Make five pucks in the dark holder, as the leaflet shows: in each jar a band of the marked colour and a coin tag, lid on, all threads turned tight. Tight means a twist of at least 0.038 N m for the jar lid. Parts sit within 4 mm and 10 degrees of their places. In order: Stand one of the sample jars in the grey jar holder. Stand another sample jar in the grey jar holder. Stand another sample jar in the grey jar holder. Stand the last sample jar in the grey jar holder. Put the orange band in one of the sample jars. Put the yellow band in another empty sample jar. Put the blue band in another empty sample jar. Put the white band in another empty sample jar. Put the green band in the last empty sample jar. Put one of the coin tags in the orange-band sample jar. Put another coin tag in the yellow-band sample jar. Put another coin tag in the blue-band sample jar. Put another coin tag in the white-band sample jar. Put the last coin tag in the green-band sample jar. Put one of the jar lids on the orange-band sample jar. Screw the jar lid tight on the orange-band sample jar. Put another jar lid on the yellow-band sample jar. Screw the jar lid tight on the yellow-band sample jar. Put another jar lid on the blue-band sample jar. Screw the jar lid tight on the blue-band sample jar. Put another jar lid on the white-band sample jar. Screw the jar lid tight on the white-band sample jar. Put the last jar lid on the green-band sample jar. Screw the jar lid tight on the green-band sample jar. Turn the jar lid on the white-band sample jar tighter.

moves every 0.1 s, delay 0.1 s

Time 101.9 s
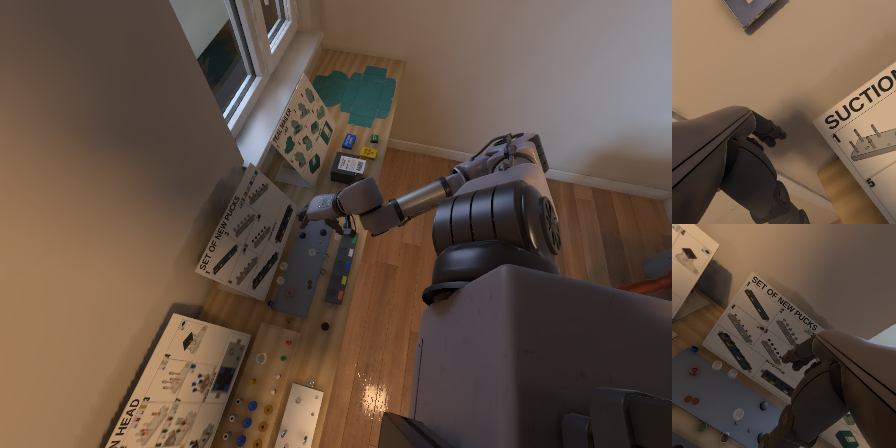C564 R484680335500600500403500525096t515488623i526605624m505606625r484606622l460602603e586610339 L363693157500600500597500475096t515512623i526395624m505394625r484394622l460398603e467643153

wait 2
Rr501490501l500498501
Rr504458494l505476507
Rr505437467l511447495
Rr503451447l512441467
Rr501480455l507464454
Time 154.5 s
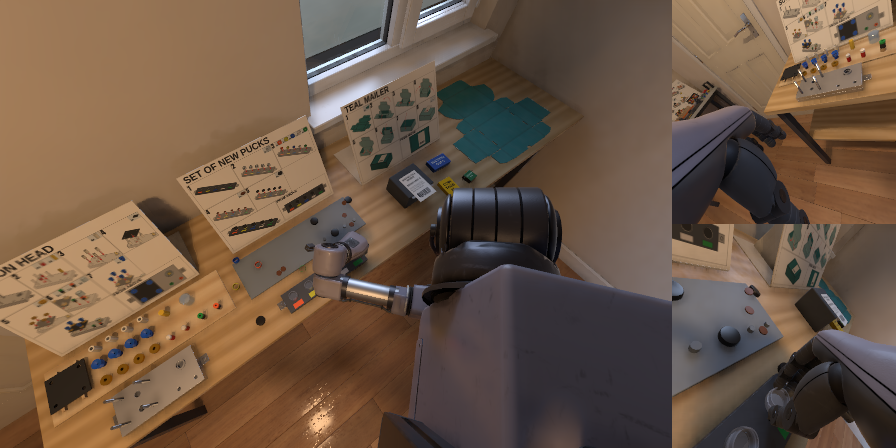C564 R512710326511599497556496583018t514529624i522562626m505562625r488543555l472540551e565652272 L441671168500600500597500475096t515512623i526395624m505394625r484394622l460398603e538644135

R505503497510500515500
R504502497510500515500t502509498i500494499m500497499
R503501498506500509500t500503500i500498500m500499500
Rt499500500i500499500m500501500
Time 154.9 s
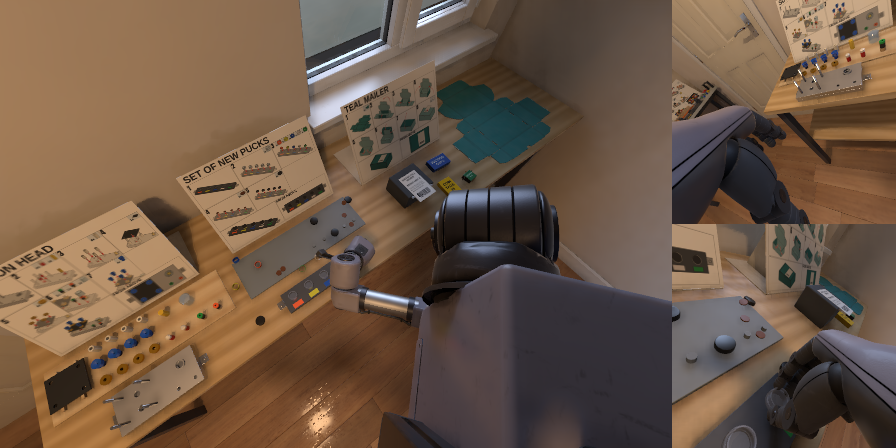C564 R513711325491599510557496582018t515529625i522563626m505562625r488543555l472540551e574648265 L441671167500600500597500475096t515512623i526395624m505394625r484394622l460398603e538644135

Rt499499500i500500499
Ri500501500m500502500
Rt500499500i500501500
Rt500497500i500503500m500504500
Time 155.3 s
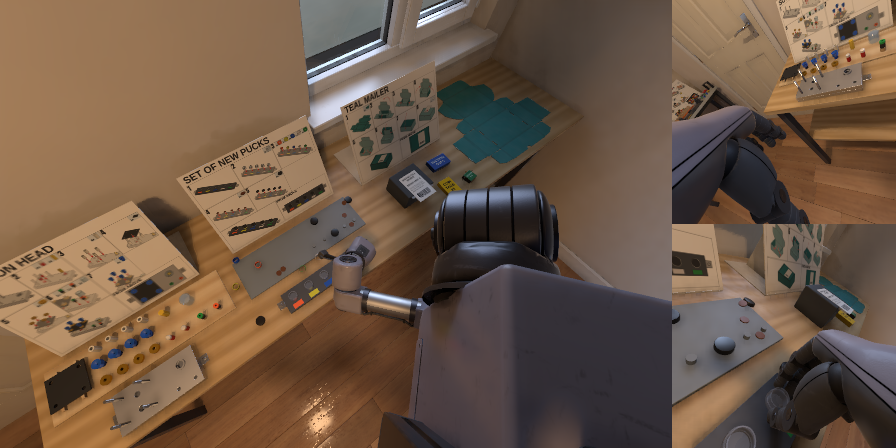C564 R513711325490599511557497582022t514527625i522564626m505564625r488543555l472540551e576648264 L441671168500600500597500475096t515512623i526395624m505394625r484394622l460398603e538644135

Rt501495499i501506499m500505500r500499503l500499502
Rt501497499i500505499r500499505l501498505
Rt501499500r500499505l501498506
Rt500501500m500501500r500499506l500499505
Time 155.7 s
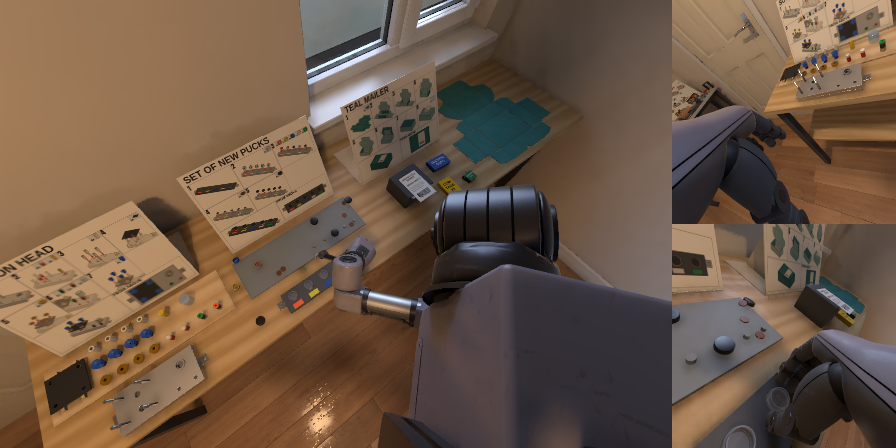C564 R513711325490599511557496582031t515523624i522569625m505569625r488542559l473538554e576648264 L441671168500600500597500475096t515512623i526395624m505394625r484394622l460398603e538644135

Rr500499505l500500503
Rt500501500r500499504l500500502
hold
hold
R501490499t500503500i500498500m500498500l500500501
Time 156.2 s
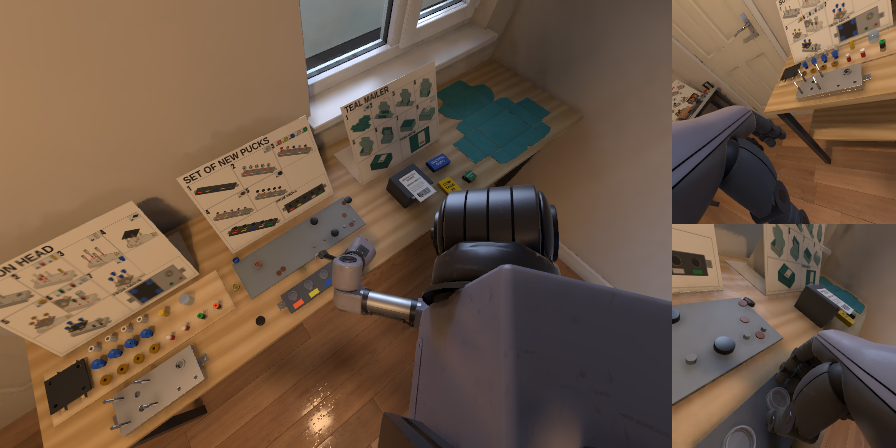C564 R513711325490599511557496582030t515524624i523570625m505569625r489540565l473538559e576648264 L441671168500600500597500475096t515512623i526395624m505394625r484394622l460398603e538644135

R500482498500498500500i500499500m500499500
R488486497501489498500t501507499i500498500m500497499r500500498l500500499
R473494497501479497500t500501500m500499500r500500501l500499500
R457498496501468496500t500502500m500499500r500500501l500499500
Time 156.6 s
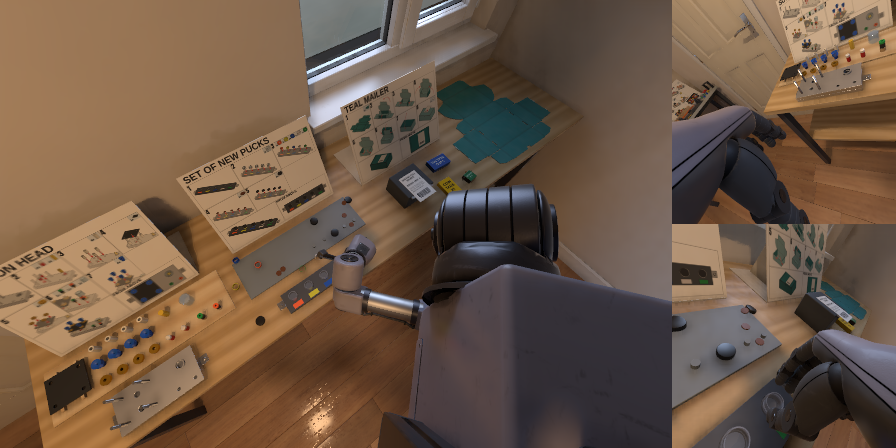C564 R512706324491599511551495586025t515528624i522568625m505568625r489540565l473538559e576647262 L441671168500600500597500475096t515512623i526395624m505394625r484394622l460398603e538644135

R447499496501460495500t500497501l500500501
R442499496501456494500t500498500
R440499496501454495500
R442500496500455496500
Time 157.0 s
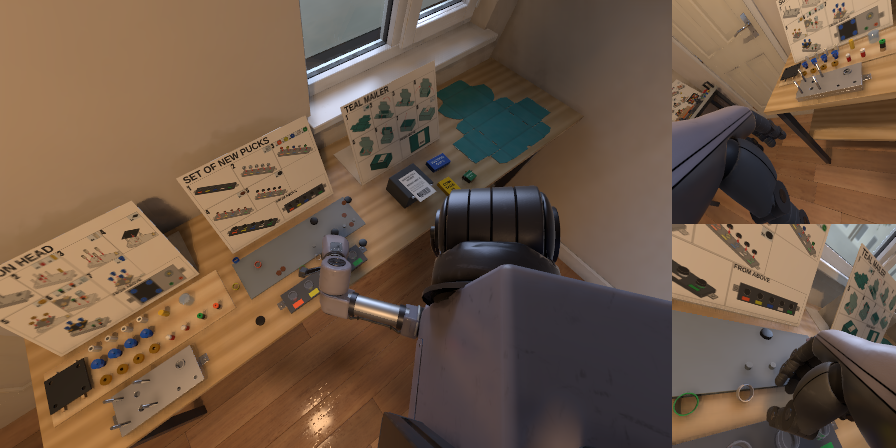C564 R490705322494600507496492600024t515527624i522567625m505567625r489540566l473537560e567650260 L441671168500600500597500475096t515512623i526395624m505394625r484394622l460398603e538644135

R443500496500456496500
R442500496499456497500
R441500496499455498500
R440501497498454498500
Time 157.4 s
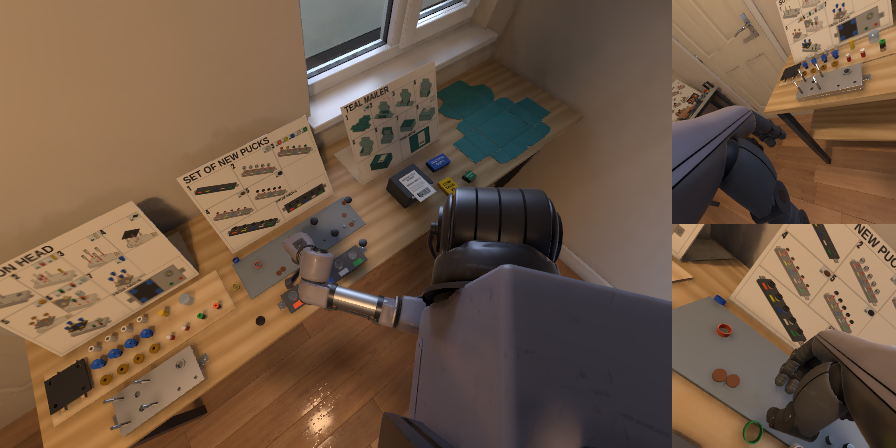C564 R465706320498600504434495575025t515527624i522567625m505567625r489540566l473537560e556654267 L441671167500600500597500475096t515512623i526395624m505394625r484394622l460398603e538644135

R443502497498457498500
R452504497498463499500
R465506497498472499500
R481505499499485500500
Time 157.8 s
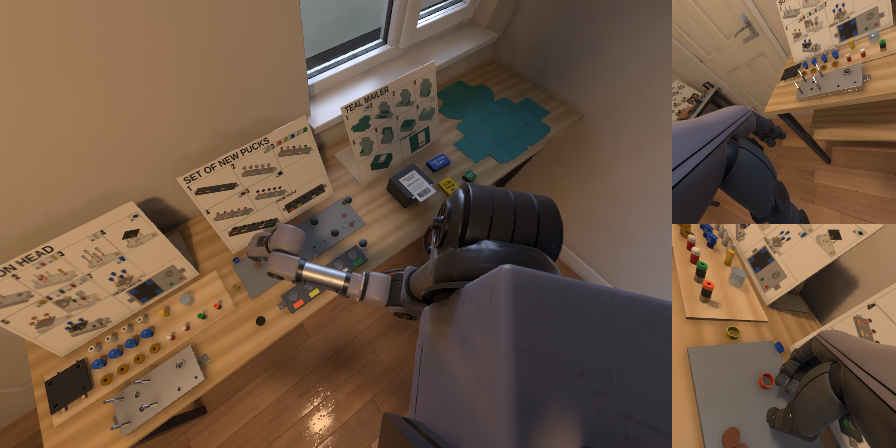C564 R441707318500600501402499522025t515527624i522567625m505567625r489540566l473537560e538656281 L440671168500600500597500475096t515512623i526395624m505394625r484394622l460398603e538644135

R494501500499495500500
hold
R500500500
R500501500
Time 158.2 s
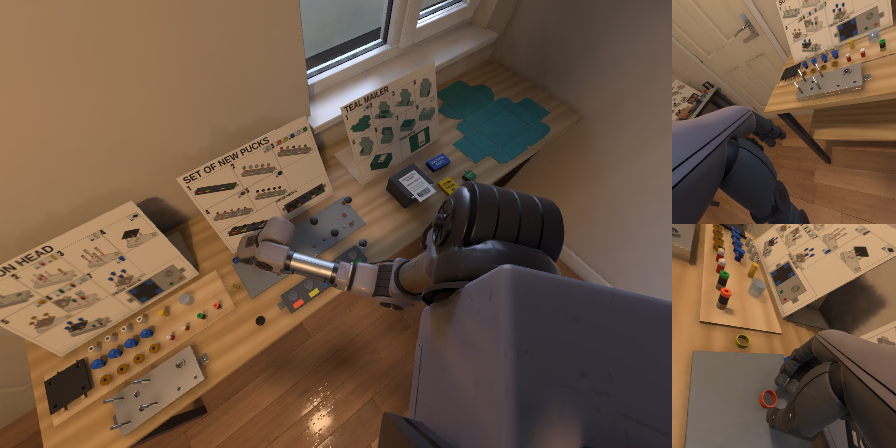C564 R436708318500600500400500508025t515527624i522567625m505567625r489540566l473537560e533655285 L441671168500600500597500475096t515512623i526395624m505394625r484394622l460398603e538644135

R498504497
R497508494
R498510495
R500511498
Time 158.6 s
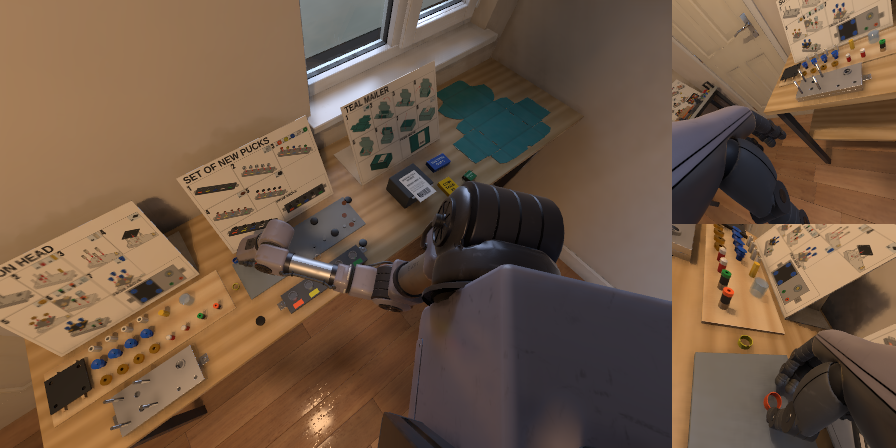C564 R435710317500600500400500508025t515527624i522567625m505567625r489540566l473537560e532655284 L441671168500600500597500475096t515512623i526395624m505394625r484394622l460398603e538644135

R500508500
hold
R499501500
Rt500501500m500499500
